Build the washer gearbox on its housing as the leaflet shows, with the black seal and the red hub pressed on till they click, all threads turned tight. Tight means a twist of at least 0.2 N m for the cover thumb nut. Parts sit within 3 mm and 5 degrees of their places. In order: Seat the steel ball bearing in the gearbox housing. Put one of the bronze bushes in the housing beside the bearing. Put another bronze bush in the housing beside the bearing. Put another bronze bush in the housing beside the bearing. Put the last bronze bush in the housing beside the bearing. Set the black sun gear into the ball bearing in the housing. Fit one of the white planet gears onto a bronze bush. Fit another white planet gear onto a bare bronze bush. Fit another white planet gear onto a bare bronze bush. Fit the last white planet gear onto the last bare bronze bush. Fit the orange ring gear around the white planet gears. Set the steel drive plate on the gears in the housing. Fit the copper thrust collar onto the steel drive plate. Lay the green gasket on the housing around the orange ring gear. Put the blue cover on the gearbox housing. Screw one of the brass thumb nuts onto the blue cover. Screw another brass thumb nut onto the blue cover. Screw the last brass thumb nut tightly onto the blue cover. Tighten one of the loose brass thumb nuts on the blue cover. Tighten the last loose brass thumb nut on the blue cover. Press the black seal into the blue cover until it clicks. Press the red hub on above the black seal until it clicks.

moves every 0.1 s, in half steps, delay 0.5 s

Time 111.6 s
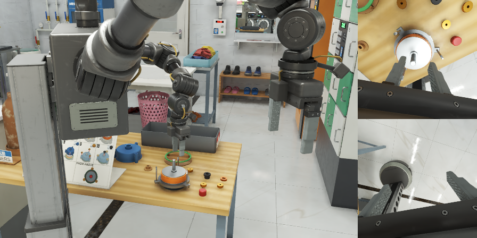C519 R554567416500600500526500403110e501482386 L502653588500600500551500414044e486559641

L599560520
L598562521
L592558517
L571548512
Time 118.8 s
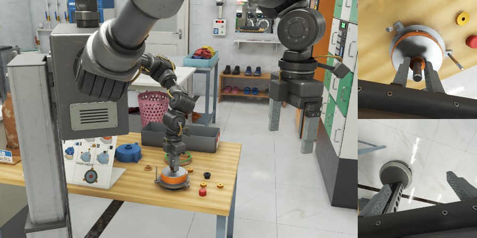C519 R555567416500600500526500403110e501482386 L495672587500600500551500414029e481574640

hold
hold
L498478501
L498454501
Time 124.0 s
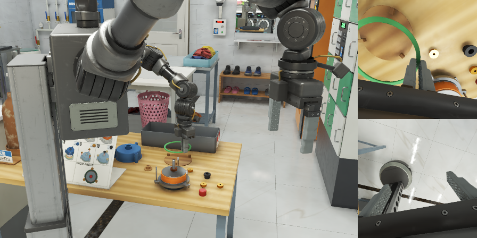C519 R555567416500600500526500403110e501482386 L507667624501600500552500414007e467562653

L491484386
L491492390e579502421
L493502407e572494424
L495512440
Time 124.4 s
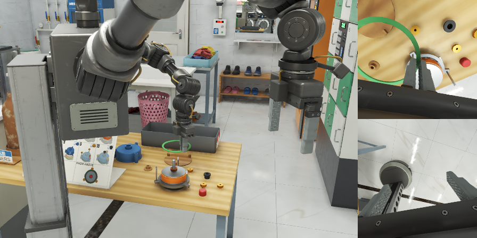C519 R555567416500600500526500403110e501482386 L506659604500600500551500414007e476560648

L496516467
hold
hold
hold
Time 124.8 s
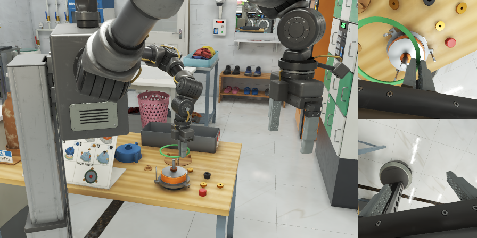C519 R555567416500600500526500403110e501482386 L504655582500600500552500414007e490562635

L500500500
L500502500
L500514500497500499500
L501526502492500495500
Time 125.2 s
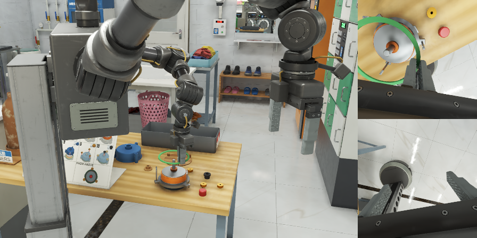C519 R555567416500600500526500403110e502482386 L503658573500600500551500414007e497563628

L500536504486500492500
L500542504484500491500
L500544504484500491500
L499542503486500490500
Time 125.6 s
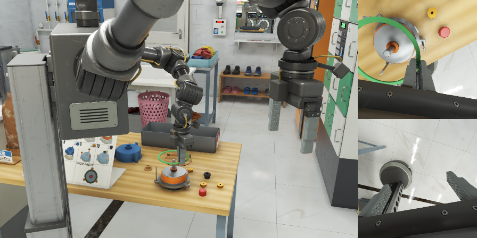C519 R555567416500600500526500403110e501482386 L503658574500600500551500414007e496563628

L498536501488500492500
L500530500489500493500
L500522500492500495500
L501514502
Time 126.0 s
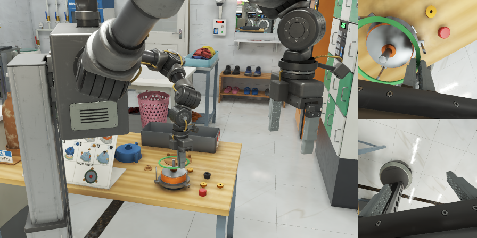C519 R555567416500600500526500403110e501482386 L503664574504600493551492414007e490568633

L498506501
hold
hold
hold
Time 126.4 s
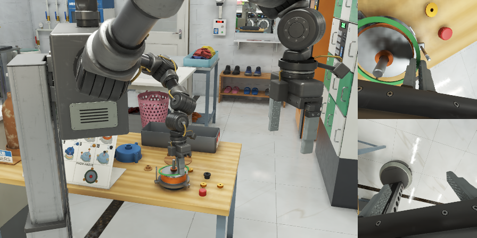C519 R555567416500600500526500403110e501482386 L503671574509598485550482415007e482574638

hold
L500500500500500500510
L500500500500500500506
hold
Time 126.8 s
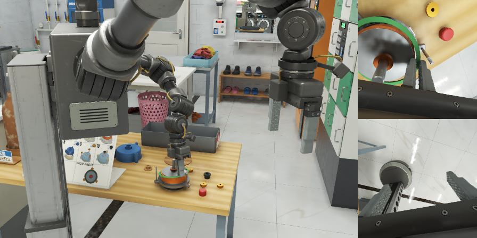C519 R555567416500600500526500403110e501482386 L503673574510598483550480416007e480575639

hold
L498492501503500501500
L499480503511500507500
L498468505517500511500
L498462505522500513500
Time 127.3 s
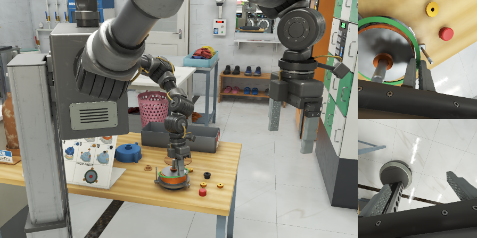C519 R555567416500600500526500403110e501482386 L503673574510598483550480416010e480575639

L496464506522500513500
L497472503517500511500
L497484503511500507500e531480475
hold
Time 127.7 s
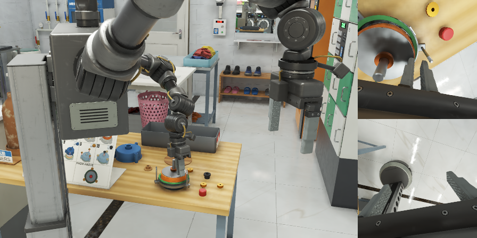C519 R555567416500600500526500403110e501482386 L503672575509598485550483415013e482574638

L501498502
hold
hold
L500476500500490500527
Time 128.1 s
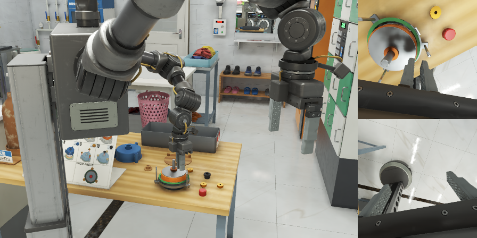C519 R555567416500600500526500403110e501482386 L502665575501600498551498414013e492569631

L499450503500480500500
L499416509500468500500e506438517
L496406523500458500500e504412522
L494446552500450500500e479432542
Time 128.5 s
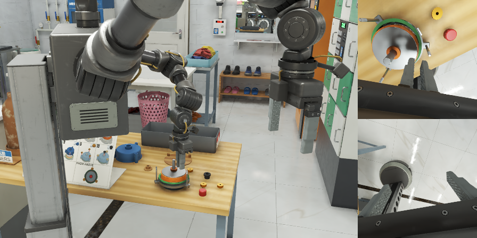C519 R555567416500600500526500403110e501482386 L502664576500600500551500414013e494567629

L487510580501450502500
L485558597499450503500
L487574601498450501500
L488580599500450500500
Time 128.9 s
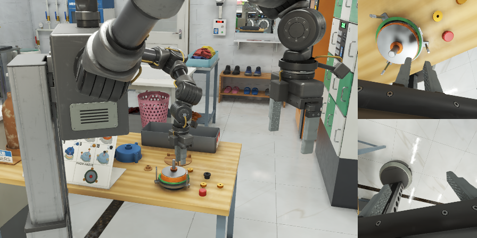C519 R555567416500600500526500403110e501482386 L502656576500600500560500420031e495562631

L488584588500452500500
L491594561502454499500
L494598536501458497500
L499582513501474497500
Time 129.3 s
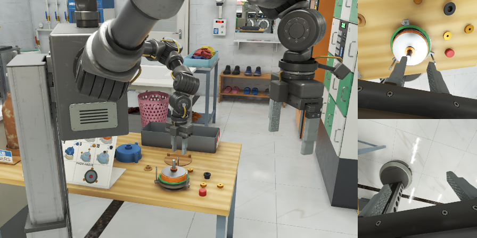C519 R555567416500600500526500403110e501482386 L501653589500600500583500444040e487556641

L500558504499488498500
L502530499
L499510498500500500500
hold
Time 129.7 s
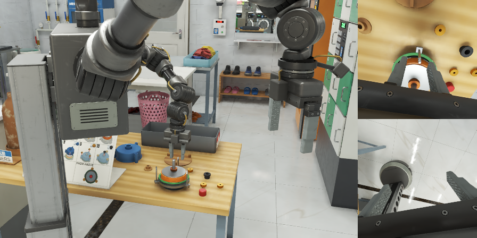C519 R555567416500600500526500403110e501482386 L499670606499600500596501474040e473565649

hold
hold
L499500498
L500500494
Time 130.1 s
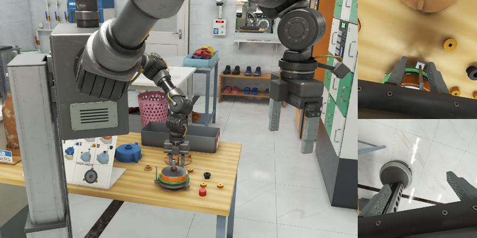C519 R555567416500600500526500403110e501482386 L498682607500600500599500485040e471573647

L498500490
L498500490
L500500494
L500500496
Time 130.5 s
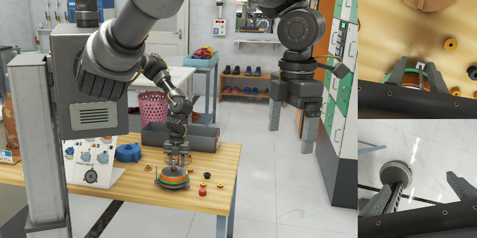C519 R555567416500600500526500403110e501482386 L498682607500600500599500485040e472573647

L499500496
L499500496
L499500496
hold
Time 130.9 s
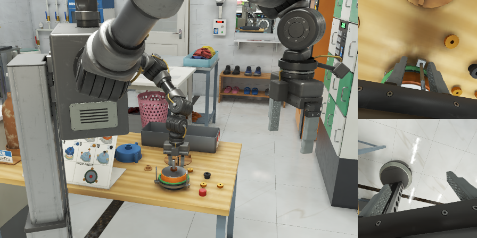C519 R555567416500600500526500403110e501482386 L498682606500600500599500485040e472574646

L500500500
L501500504
L500500506
hold
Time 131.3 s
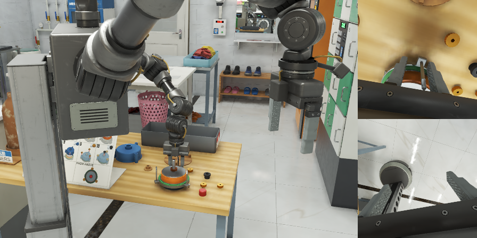C519 R555567416500600500526500403110e501482386 L498682605500600500599500485040e472574646

hold
hold
L500478500
L500452500500502500500
L502418499500508500500
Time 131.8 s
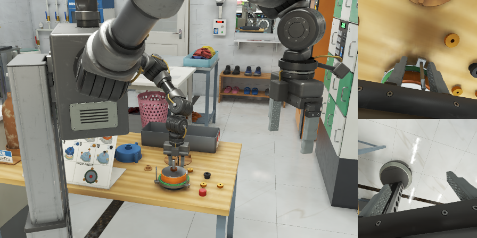C519 R555567416500600500526500403110e501482386 L498682605500600500599500485040e472574646

L498398501500518500500
L497384503500524500500e498424524
L493382505500528500500e496420523
L490384508501528502500e491420522
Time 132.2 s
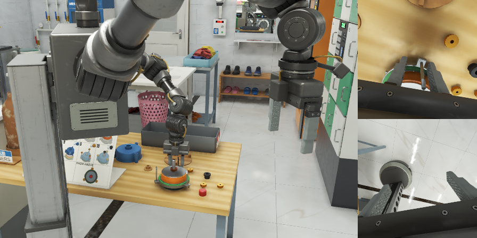C519 R555567416500600500526500403110e501482386 L498680606500600500599500485040e472573646

L485386512501530502500e484422521
L474390522501530502500
Re501500502 L459404533501530502500e446426533
L437448549499528503500e424446537
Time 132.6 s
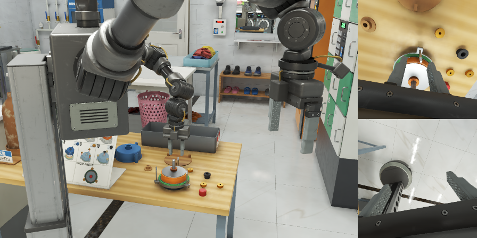C519 R555567416500600500526500403110e501482386 L498661606501600500597499474040e471562651

L421496562499528503500
L413530569498530501500
L413538571500530500500
L412540572500530500500
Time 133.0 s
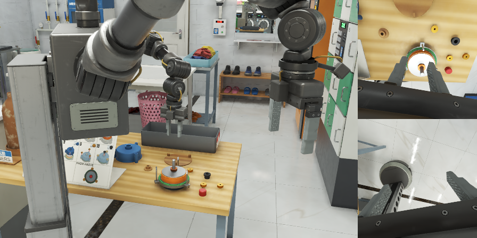C519 R555567416500600500526500403110e501482386 L495639609501600500590500456040e468547656

L415540570500528500500
L413540569500528500500
L415540568502528499500
L415538568502528499500
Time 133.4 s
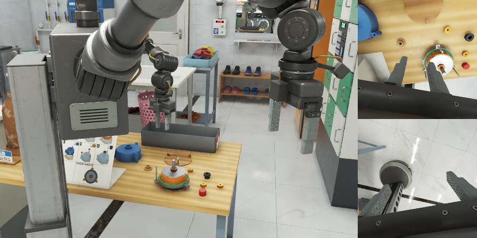C519 R555567416500600500526500403110e501482386 L480638620500600499580500439040e450542663

L415540570500530500500
L415542570500530500500
L418546567500530500500
L429558556502528499500
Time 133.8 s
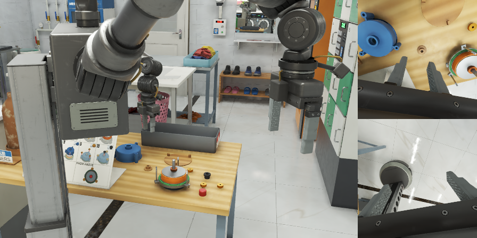C519 R555567416500600500526500403110e501482386 L464646634500600499567500426040e426546667

L442568545502526499500
L466564528500520500500
L486548514500514500500
L499526503
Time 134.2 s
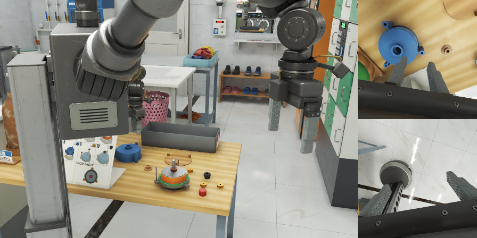C519 R555567416500600500526500403110e501482386 L448654647500600500552500414040e405545665

L499510498
hold
hold
hold
